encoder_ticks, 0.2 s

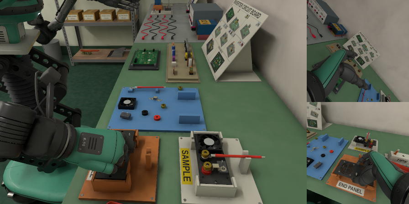R joints -21 34 58 89 84 -75 -17, 302 -584 52, 18 50 -84, 93 -36 -1, 27, tips 15 18 124, 16 75 126, 6 45 63, -10 43 56, -22 41 51. L joints 4 15 -23 144 6 -58 97, 448 10 268, 41 -89 -21, -88 -45 13, 96, tips 15 12 123, 21 -106 124, 4 -106 125, -13 -107 122, -28 -104 102. Torso joints 235. Camera 301 -926 399, 21 80 -56, 96 -27 -3
1804,2435,2705,3055,3008,1198,1857,27,15,18,124,16,75,126,6,45,63,-10,43,56,-22,41,51,2090,2215,1783,3682,2115,1390,3146,96,15,12,123,21,-106,124,4,-106,125,-13,-107,122,-28,-104,102,235

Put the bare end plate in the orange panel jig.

1805,2435,2699,3052,3003,1201,1855,12,16,37,120,17,57,122,6,45,63,-11,43,57,-22,41,52,2090,2215,1783,3682,2115,1390,3146,96,15,12,123,21,-106,124,4,-106,125,-13,-107,122,-28,-104,102,235
